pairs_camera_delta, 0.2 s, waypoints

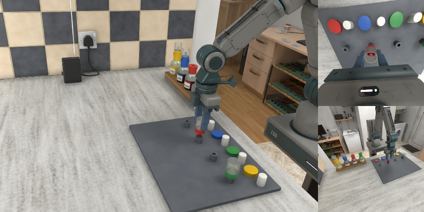R 137 57 1005, -6 88 48, 33 47 -82, 35. Camera 603, 6 -88 -47

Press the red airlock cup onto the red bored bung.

position x=+5 y=-76 z=+4 rotation rx=+0.0 ry=-0.2 rz=+0.0 grip=-34
